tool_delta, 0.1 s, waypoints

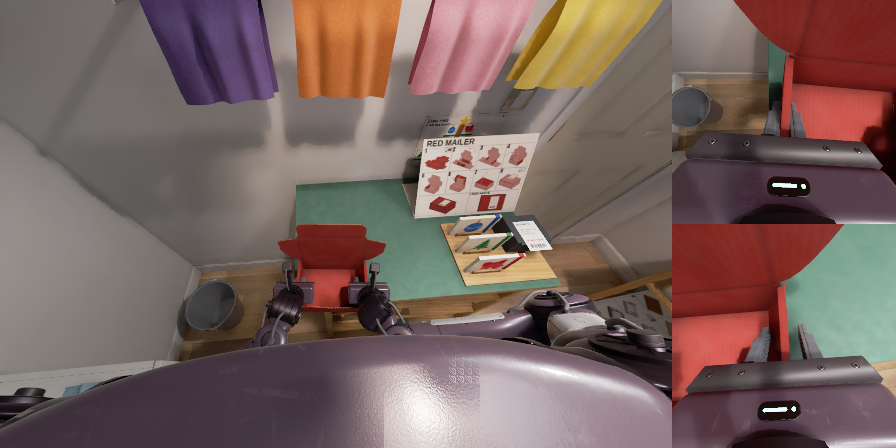R 92 706 254, 0 77 64, 100 0 -1, 40. L -118 716 257, 1 78 63, 100 0 -1, 9. Base. Head -5 56. Camera 1588, 0 83 56, 100 0 0

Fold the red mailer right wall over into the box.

R500501501500501500460 L496499506501503500491 B500500500 E504500
